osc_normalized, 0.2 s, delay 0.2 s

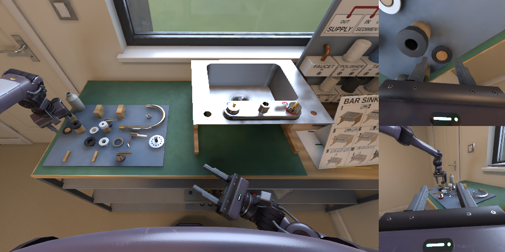R 288 -36 184, 46 86 19, 88 -47 0, 57. L 576 580 46, 12 12 -99, -71 70 0, 56. Base. Head 0 53. Camera 129 1 646, 60 0 -80, 0 -100 0

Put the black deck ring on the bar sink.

[0.000, 0.000, 0.000, 0.000, 0.000, 0.000, -0.04, 0.001, 0.000, -0.032, 0.000, 0.000, 0.000, -0.02, 0.000, 0.000, 0.000, 0.000, 0.000]
